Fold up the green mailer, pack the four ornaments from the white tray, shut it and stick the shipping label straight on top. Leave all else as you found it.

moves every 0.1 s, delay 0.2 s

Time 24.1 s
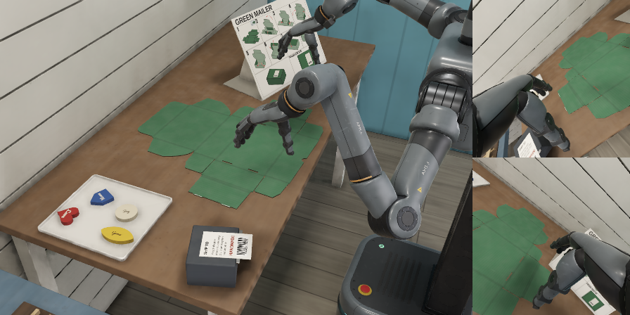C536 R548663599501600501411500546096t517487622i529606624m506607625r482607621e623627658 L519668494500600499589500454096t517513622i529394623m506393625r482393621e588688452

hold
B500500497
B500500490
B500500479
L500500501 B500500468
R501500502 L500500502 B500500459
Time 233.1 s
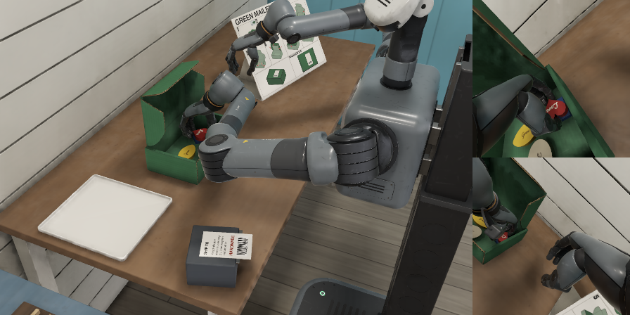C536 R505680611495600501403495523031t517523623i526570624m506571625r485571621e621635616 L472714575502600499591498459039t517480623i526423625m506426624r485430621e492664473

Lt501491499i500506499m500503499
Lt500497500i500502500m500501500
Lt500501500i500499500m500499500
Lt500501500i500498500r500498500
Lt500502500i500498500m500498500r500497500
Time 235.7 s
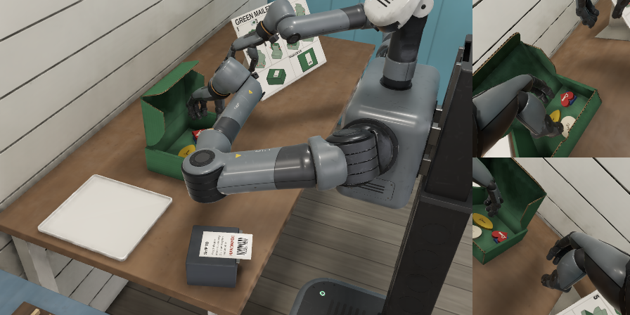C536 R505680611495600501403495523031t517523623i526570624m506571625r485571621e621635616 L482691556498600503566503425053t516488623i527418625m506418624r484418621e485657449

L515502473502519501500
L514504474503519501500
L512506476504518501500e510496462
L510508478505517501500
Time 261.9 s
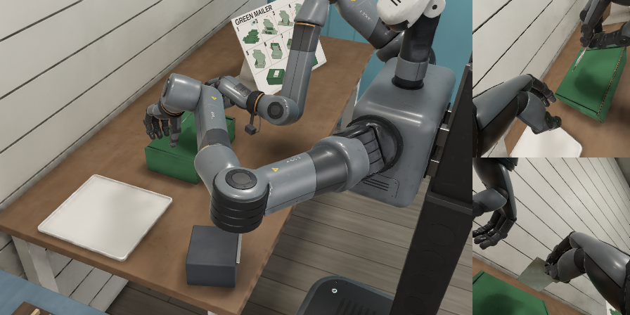C536 R479671549432559542449420531000t517542623i524553625m506555624r487549620e559599574 L456679517496600501553503415031t517477624i526429625m506429624r485429621e500638410

R493509513e503514516 L499504520499518501500
R498503503e501505505 L498504519499517501500
L498503519499517501500
L498503520498517501500
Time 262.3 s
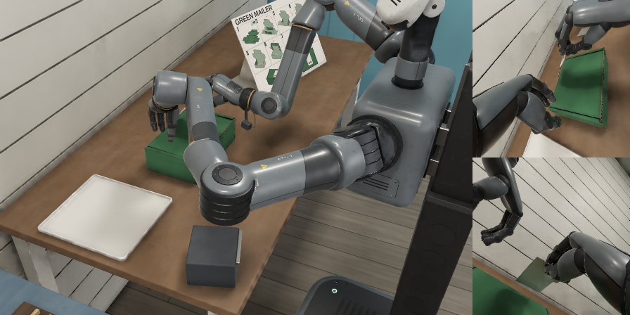C536 R473676560425556535449417524000t517542623i524553625m506555624r487549620e562608587 L455681527495600501528502404031t517477624i526429625m506429624r485429621e494642418

L498503521498517501500
L499503521499517501500
L499503519499517501500
L499503517499515501500
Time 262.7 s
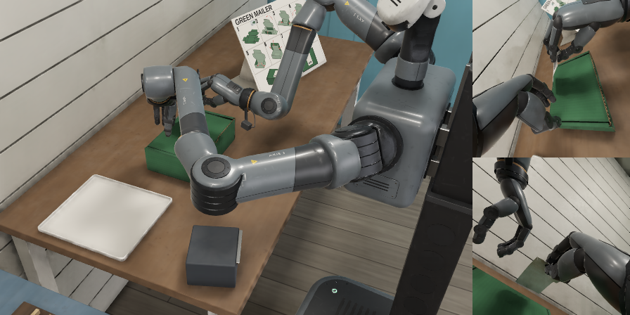C536 R473676560425556535449417524000t517542623i524553625m506555624r487549620e562608587 L454683535494600500502500400031t517477624i526429625m506429624r485429621e490645429

L499502511499509501500
hold
hold
hold
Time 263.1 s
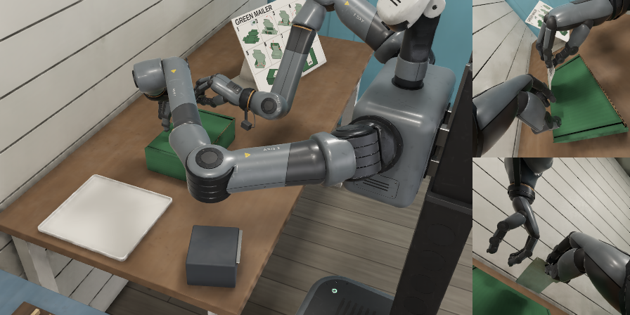C536 R473676560425556535449417524000t517542623i524553625m506555624r487549620e562608587 L454684542493600500481498402031t517477624i526429625m506429624r485429621e487647439

hold
R501509501500500501500e496513505
R501518501501500502500e493526510
R502521500501500502500e493530510
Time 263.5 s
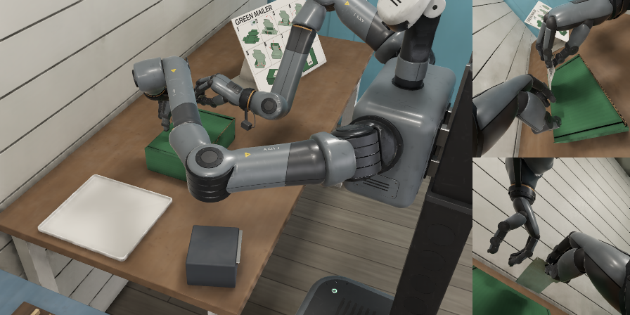C536 R473676560425556535449417524000t517542623i524553625m506555624r487549620e562608587 L454684542493600500481498402031t517477624i526429625m506429624r485429621e487647439

R504520499501500502500e495529509
R507517497e498527510
R510516495e500526510 L502500502
R510516496e501525510 L508505513
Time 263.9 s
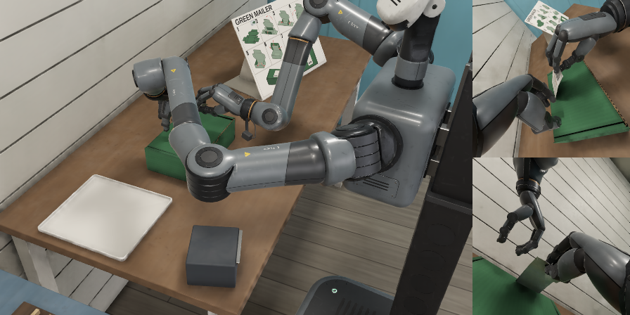C536 R474684560424553536452415523000t517542623i524553625m506555624r487549620e559619592 L454684542493600500481498402031t517477624i526429625m506429624r485429621e487647439

R508516497e501525508 L515510525
R506516498e503525509 L520514536
R506515498e503524507 L523516541
R504508499e502513504 L520516536
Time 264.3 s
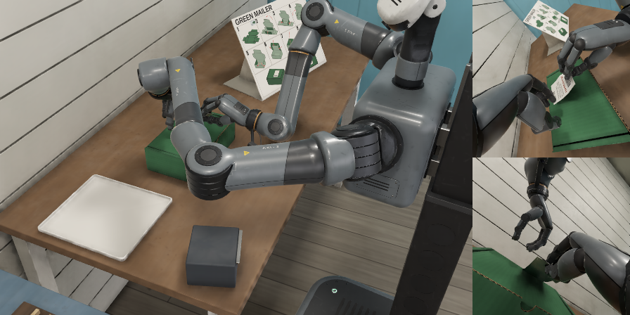C536 R478691558423553536452415523000t517542623i524553625m506555624r487549620e560630596 L457686548493600500481498402031t517477624i526429625m506429624r485429621e487648443

L515516526
R500500499 L509516514501501500500
L504515505
L500515501
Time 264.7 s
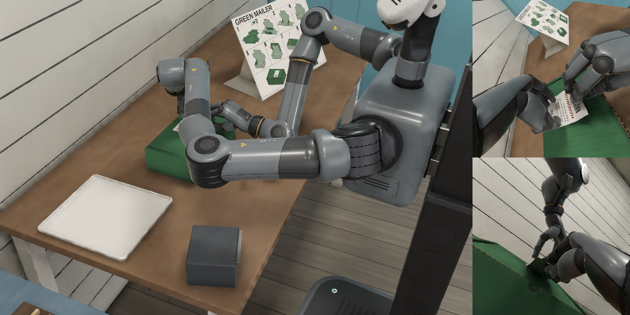C536 R480695558423553536452415523000t517542623i524553625m506555624r487549620e560637598 L465693563493600499482498402031t517477624i526429625m506429624r485429621e486652454

L500514501
L501510500
L501510499
hold
